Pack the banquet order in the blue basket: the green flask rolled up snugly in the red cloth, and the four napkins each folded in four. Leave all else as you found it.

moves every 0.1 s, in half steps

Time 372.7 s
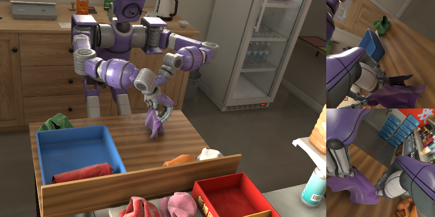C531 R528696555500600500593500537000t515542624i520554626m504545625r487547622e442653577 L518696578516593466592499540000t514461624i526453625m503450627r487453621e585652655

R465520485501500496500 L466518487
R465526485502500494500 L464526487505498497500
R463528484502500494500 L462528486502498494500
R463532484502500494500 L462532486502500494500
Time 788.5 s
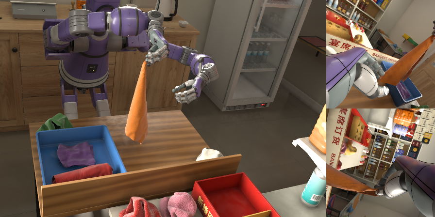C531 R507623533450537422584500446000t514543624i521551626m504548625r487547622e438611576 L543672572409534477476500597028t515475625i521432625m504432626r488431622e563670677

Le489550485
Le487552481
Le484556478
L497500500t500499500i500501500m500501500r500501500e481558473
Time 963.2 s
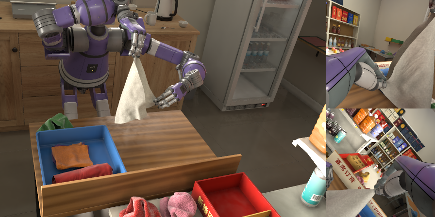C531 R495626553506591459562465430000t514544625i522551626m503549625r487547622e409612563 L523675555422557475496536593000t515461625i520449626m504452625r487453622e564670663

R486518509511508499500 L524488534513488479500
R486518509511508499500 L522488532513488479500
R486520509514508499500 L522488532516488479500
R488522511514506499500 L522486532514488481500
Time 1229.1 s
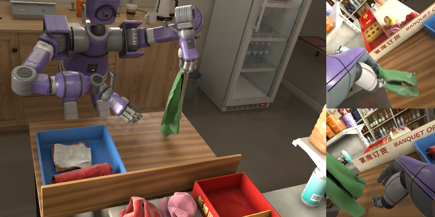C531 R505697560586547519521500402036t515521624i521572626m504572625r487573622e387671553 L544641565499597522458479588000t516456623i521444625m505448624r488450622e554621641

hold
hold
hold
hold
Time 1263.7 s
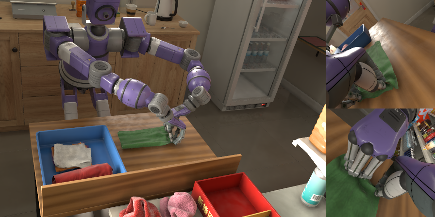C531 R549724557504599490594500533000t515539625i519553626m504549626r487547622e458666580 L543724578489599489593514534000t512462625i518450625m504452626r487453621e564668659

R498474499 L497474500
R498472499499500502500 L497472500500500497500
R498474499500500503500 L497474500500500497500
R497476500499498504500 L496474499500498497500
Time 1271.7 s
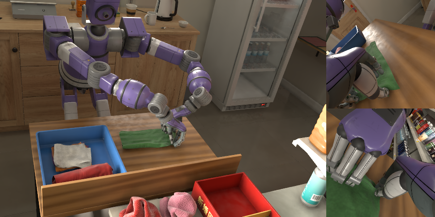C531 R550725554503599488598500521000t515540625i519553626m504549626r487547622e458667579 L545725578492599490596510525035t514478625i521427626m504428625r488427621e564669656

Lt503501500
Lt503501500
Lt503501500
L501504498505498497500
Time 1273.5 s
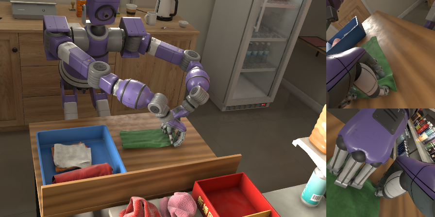C531 R550725554503599488598500521000t515540625i519553626m504549626r487547622e458667579 L544726577498600497594502533023t515474625i521437626m504434626r488435621e563668655

L494504498496502502500t500493500i500507500m500505500r500505500
L494504498496502502500i500506500m500506500r500505500
L494504498496500502500t500494500i500505500m500505500r500505500
L493504499495500503500t500492500i500507500m500505500r500505500
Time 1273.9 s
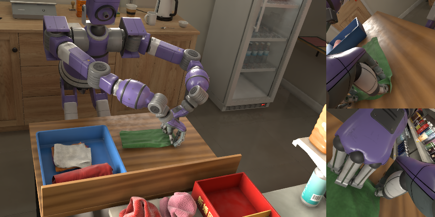C531 R550725554503599488598500521000t515540625i519553626m504549626r487547622e458667579 L543726576498600494594504533013t515470625i521444626m504441625r488441621e564667655

L493504499t500492499i500506500m500506500r500505500
L494504498496500505500t500491499i500507499m500505500r500505500
L494506498496500505500t500491499i500507498m500506500r500505500
L494504498495500503500t500492499m500506499r500505500
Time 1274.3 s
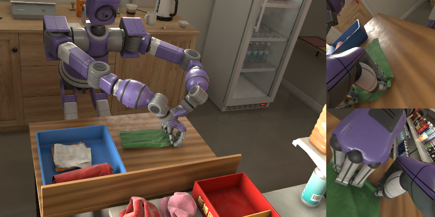C531 R550725554503599488598500521000t515540625i519553626m504549626r487547622e457667579 L542725576496600492594506533002t515465626i521449626m504446626r488446622e564667656

L493506499495500503500t500491499m500506500r500505500
L493506499496500505500t501490498m500502499r500505500
L494506498496500505500t502482494i499508497m500504497
L494506498t503475491i499512495m501506496
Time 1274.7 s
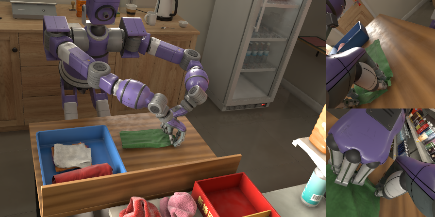C531 R550725554503599488598500521000t515540625i519553626m504549626r487547622e457667579 L541725576494599489594509533000t514464626i521450626m504449626r488452622e564668657

L496506499497500503500t503473489i498514494m501508496
hold
hold
hold
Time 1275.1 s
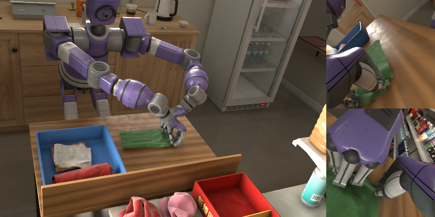C531 R550725554503599488598500521000t515540625i519553626m504549626r487547622e457667579 L541725576494599488594510533000t512463625i517450625m504448626r488453622e564668658

hold
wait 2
R500492500500498500500 L500496500
R497482500500496500500 L500486500
R497476500500494500500 L500476497
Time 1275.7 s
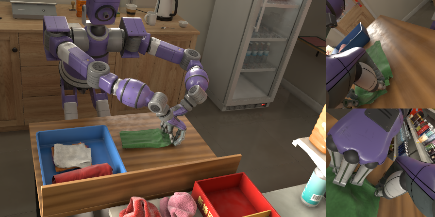C531 R549723554503599488597500522000t515540625i519553626m504549626r487547622e457666578 L541724576493599488594510533000t512463625i517450625m504448626r488453622e564668658

R496476502500494500500 L498474499
R496478502500494503500 L498474499
R494478500 L497476500
R496478502502496504500 L496476499
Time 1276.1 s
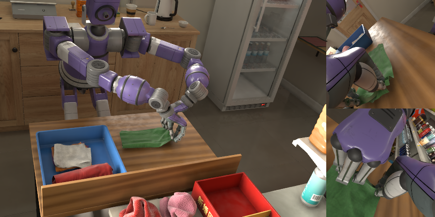C531 R549718554502599488597501526000t515540625i519553626m504549626r487547622e456664577 L540719576493599488594510533000t512463625i517450625m504448626r488453622e564666658

R494476498502496504500 L496474499500498500500
R496478502502494504500 L496476499
R494478500 L494478500
R497486500 L494486500
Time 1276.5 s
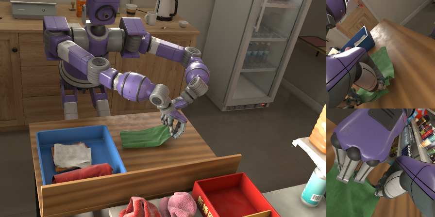C531 R548714555500599489596503529000t515540625i519553626m504549626r487547622e457661577 L539714576493599488594510534000t512463625i517450625m504448626r488453622e564665659

R498494499499498502500
hold
R502500501500500500500
hold
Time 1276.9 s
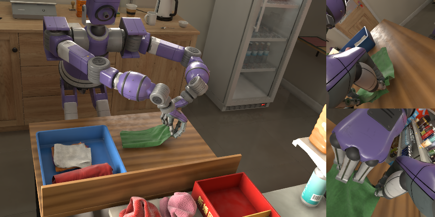C531 R548713554500599489595504529000t515540625i519553626m504549626r487547622e457660577 L539713576493599488594510534000t512463625i517450625m504448626r488453622e565665659

hold
hold
R493484496500498503500e495482496 L493482496500498500500
R484466494499494504500 L487464494
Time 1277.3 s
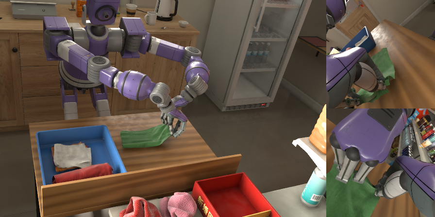C531 R547711554499599489595505530000t515540625i519553626m504549626r487547622e457659577 L538711575493599488593510534000t512463625i517450625m504448626r488453622e565664659

R481454491499492504500 L482452493500496500500
R481456491500494506500 L480456493
R481458491500494506500 L481458491
R480460493500494506500 L479458490500498500500
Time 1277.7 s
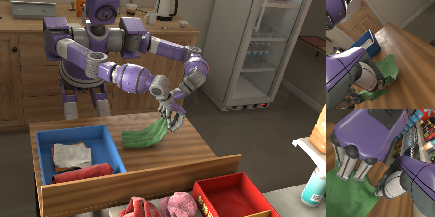C531 R542702552496599488593508535000t515540625i519553626m504549626r487547622e455654575 L534702574494599488593510536000t512463625i517450625m504448626r488453622e565662658

R478460492500494506500 L477460490e501480490
R477458490 L475460492500498500500e501482490
R474460491500498503500 L475460492e499488489
R472462489 L474462491e499490489
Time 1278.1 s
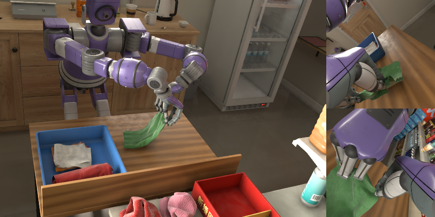C531 R537694550494599488592510537000t515540625i519553626m504549626r487547622e452649571 L529694572494599488592510537000t512463625i517450625m504448626r488453622e565659655

R472464492 L472462489
R471464491 L471462491
R471462491 L471462491
R469466489 L469464489
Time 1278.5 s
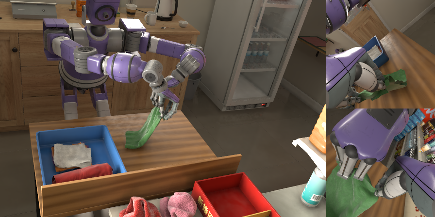C531 R532686549494599488592510537000t515540625i519553626m504549626r487547622e445645566 L523686570494599488592510537000t512463625i517450625m504448626r488453622e564656652

R468466488 L468464488
R468466488 L468466488
R467468490e468478482 L468468488e498494487
R465468488e466476484 L465468488e494486476
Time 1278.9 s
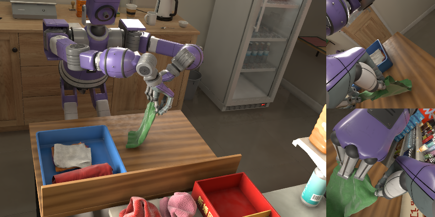C531 R525679546494599488592510537000t515540625i519553626m504549626r487547622e439642562 L517679567494599488592510537000t512463625i517450625m504448626r488453622e563654647

R464470487 L464470487e492484472
R464472487 L464472487e493482475
R464472487 L465472485e491486471
R464474487 L465472485e491486474
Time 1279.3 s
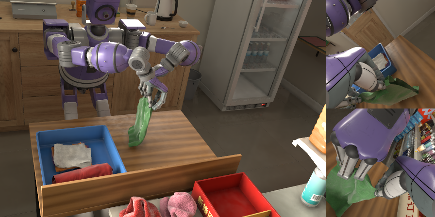C531 R517674544494599488592510537000t515540625i519553626m504549626r487547622e431638559 L509673564494599488592510537000t512463625i517450625m504448626r488453622e562651641

R465472485 L464470487
R465468485 L464468487
R466470487 L466470487
R466468487 L468468485
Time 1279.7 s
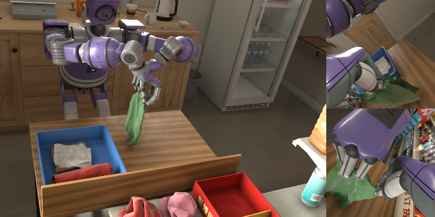C531 R510667541494599488592510537000t515540625i519553626m504549626r487547622e425635557 L502667562494599488592510537000t512463625i517450625m504448626r488453622e559648635

R466468484 L466468484
R468468485 L468466485
R471466485 L471464485
R472466486 L472464486
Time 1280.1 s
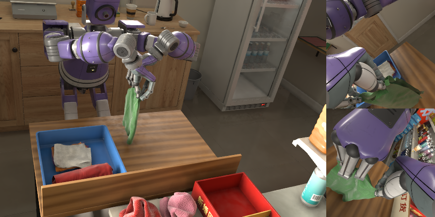C531 R504660538494599488592510537000t515540625i519553626m504549626r487547622e421633556 L495660559494599488592510537000t512463625i517450625m504448626r488453622e556644629

R475464483 L473462485
R479462484 L479462484
R482458484 L483458483e480470477
R486460485 L486460485
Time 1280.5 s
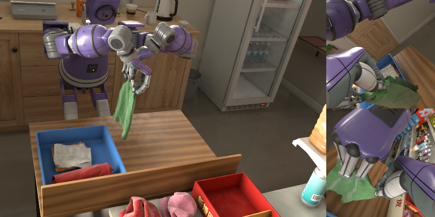C531 R499652534494599489592510537000t515540625i519553626m504549626r487547622e420629557 L491651555494599488592510537000t512463625i517450625m504448626r488453622e552639624

R492474491 L492474491
hold
hold
L500502500
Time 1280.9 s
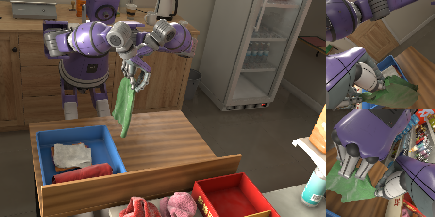C531 R499650533494599488592510537000t515540625i519553626m504549626r487547622e421628558 L491649554494599488592510537000t512463625i517450625m504448626r488453622e550637622

hold
hold
hold
hold
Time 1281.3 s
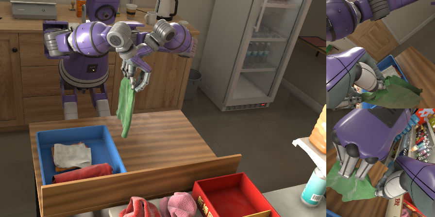C531 R499650533493599488592510537000t515540625i519553626m504549626r487547622e421628558 L490649554494599488592510537000t512463625i517450625m504448626r488453622e551637622

hold
hold
hold
hold
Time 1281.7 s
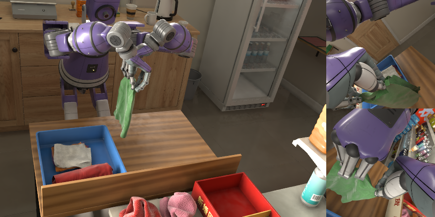C531 R499650533493599488592510537000t515540625i519553626m504549626r487547622e421628558 L490649554494599488592510537000t512463625i517450625m504448626r488453622e551637622

hold
hold
hold
hold
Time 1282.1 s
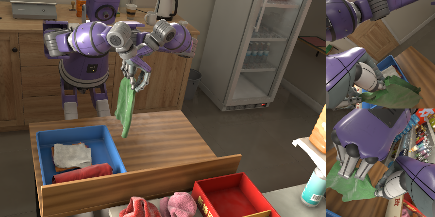C531 R499650533493599488592510537000t515540625i519553626m504549626r487547622e421628558 L490649554494599488592510537000t512463625i517450625m504448626r488453622e551637622

hold
hold
hold
hold
R492488488 L492490488
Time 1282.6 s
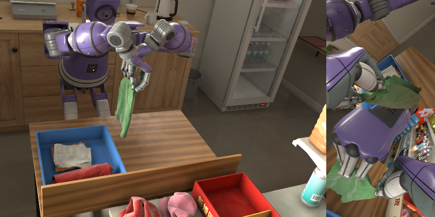C531 R499650533493599488592510537000t515540625i519553626m504549626r487547622e421628558 L490649554494599488592510537000t512463625i517450625m504448626r488453622e551637622

R484478476 L484480476
R479474469 L477476469498500499500
R479478469 L477480469
R478484470 L478486470497498500500
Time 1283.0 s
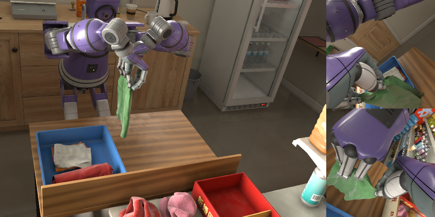C531 R495646528494599489592510537000t515540625i519553626m504549626r487547622e423625560 L487645549494599487592510537000t512463625i517450625m504448626r488453622e545634617

R475490471 L477490472
R474494469 L474494469
R471494469 L471496469498500499500
R471496469 L469498468e470486477
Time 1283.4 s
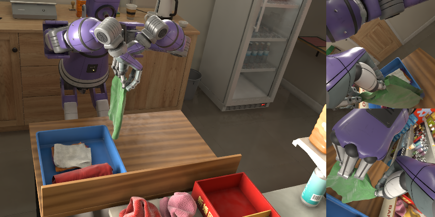C531 R489644522494599489592510537000t515540625i519553626m504549626r487547622e424624561 L481644543494599487592510538000t512463625i517450625m504448626r488453622e540633611

R468496470 L468498470
R470498471 L470496471
R470498471 L470500471
R471502475 L470502474
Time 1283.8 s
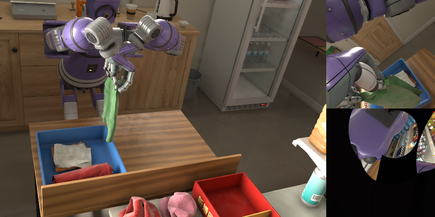C531 R483643515494599489592510537000t515540625i519553626m504549626r487547622e427623562 L475643537495599486592510537000t512463625i517450625m504448626r488453622e533630606

R470504477e519496511 L470504477
R470508479e515498507 L472506478
R472512481e482506493 L472510478
R475512481e472510486 L475514481
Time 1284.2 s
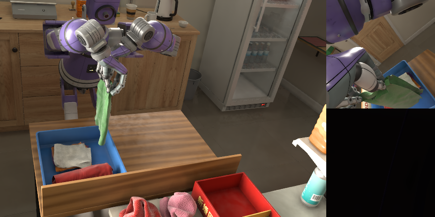C531 R477645511494599488592510537000t515540625i519553626m504549626r487547622e428623563 L469645532495599486592510537000t512463625i517450625m504448626r488453622e527630602

R478514483e485508490 L479516484
R488516490500498500500e487510494 L485518490
R494516495 L494516495
R494518495 L495518496
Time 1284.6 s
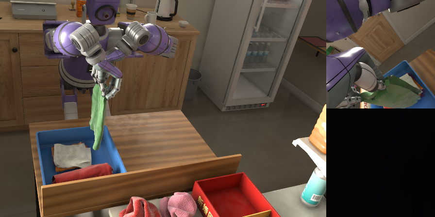C531 R474648508493599488592511538000t515540625i519553626m504549626r487547622e423625560 L466648529495599486592510538000t512463625i517450625m504448626r488453622e525632601

R494520495 L494520498
R497522497 L495524496
R498524499 L498524499
R498526499 L498524499
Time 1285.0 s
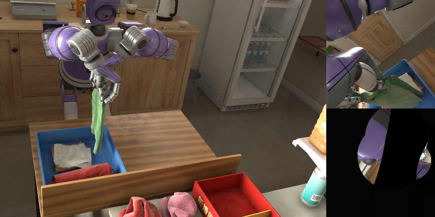C531 R473652508493599488592511538000t515540625i519553626m504549626r487547622e417628557 L465652529495599486592510538000t512463625i517450625m504448626r488453622e526634600

R498526499 L498524499
R498516499 L500516500
hold
R500500500 L500500500
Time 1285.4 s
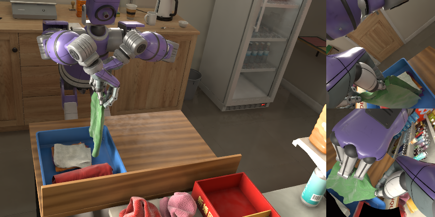C531 R473656507494599488592510538000t515540625i519553626m504549626r487547622e414631555 L465656529495599486592510538000t512463625i517450625m504448626r488453622e527636600

L500500500
hold
hold
hold
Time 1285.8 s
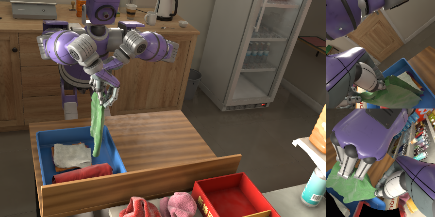C531 R473656508494599488592510538000t515540625i519553626m504549626r487547622e414631555 L465656529495599486592510538000t512463625i517450625m504448626r488453622e527636600

hold
hold
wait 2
R500502500 L500502500
R497508497 L497508497e498498499
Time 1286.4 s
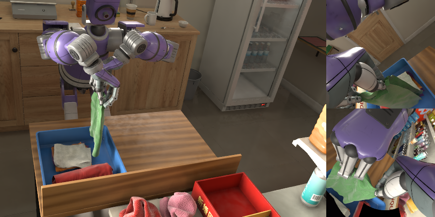C531 R473656508494599488592510538000t515540625i519553626m504549626r487547622e414631555 L465656529495599486592510538000t512463625i517450625m504448626r488453622e527636600

R494516495 L494516495e498502499
R490522494 L490520494e497504497
R490522494 L490522494
R490520494 L488520492
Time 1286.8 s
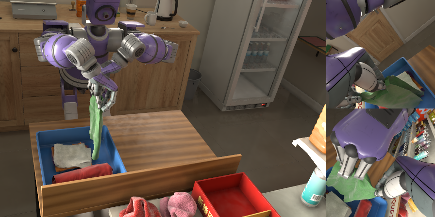C531 R471660506494599488592511538000t515540625i519553626m504549626r487547622e411633554 L463660528495599486592510538000t512463625i517450625m504448626r488453622e526637600

R488516495 L487518494
R487518494499500502500 L487518494499500502500
R485516493 L487518494
R485516493 L485516493500500503500
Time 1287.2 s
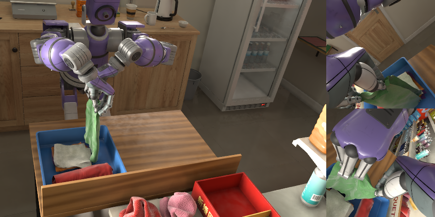C531 R469663505493599487592511537000t515540625i519553626m504549626r487547622e408635553 L461663526494599486592511537000t512463625i517450625m504448626r488453622e525639598

R484516494500500503500 L482516493500500503500
R482516493 L482516493
R481514491500500503500 L481516491499500502500
R478514492497500503500 L479514490497500503500
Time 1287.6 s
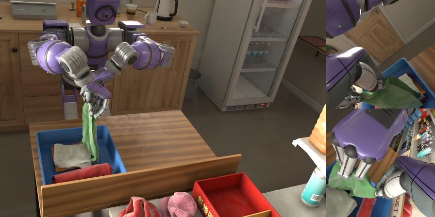C531 R465667503491599487592513538000t515540625i519553626m504549626r487547622e406637552 L457667525492599486592513537000t512463625i517450625m504448626r488453622e523641597

R478514492 L478512492
R477514490499500502500 L478512492499500504500
R477514490500500503500 L477514490
R477516490499500504500 L477518490499500504500
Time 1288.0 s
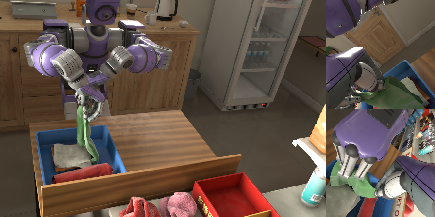C531 R460669502490599486592515537000t515540625i519553626m504549626r487547622e403639552 L452669523490598485592515537000t512463625i517450625m504448626r488453622e520644595

R477518490 L477518490
R477518490499500504500 L477518490497500503500
R477518490e486500501 L474518491
R477520490497500503500 L477520490497500503500
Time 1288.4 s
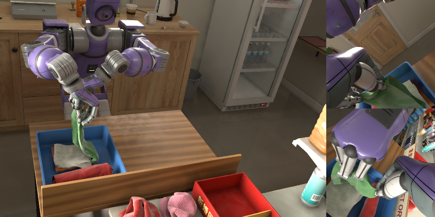C531 R455673500487598486591517537000t515540625i519553626m504549626r487547622e400640551 L447673521488598484591517537000t512463625i517450625m504448626r488453622e517646593

R475520489 L477520490499500504500
R477524490500500503500 L478522492
R478522492500500503500 L478522492499500502500e484506491
R478522492499500504500 L478524492497500503500e488510495
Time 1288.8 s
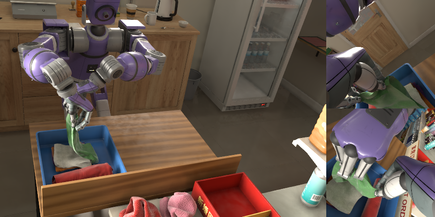C531 R450678498485598485591519537000t515540625i519553626m504549626r487547622e397642551 L442678519486598483591519537000t512463625i517450625m504448626r488453622e514649592

R478524492 L478524492e485510493
R481524491497500503500 L481524491499500504500
R480526493 L481526491
R482522493499500502500 L482524493
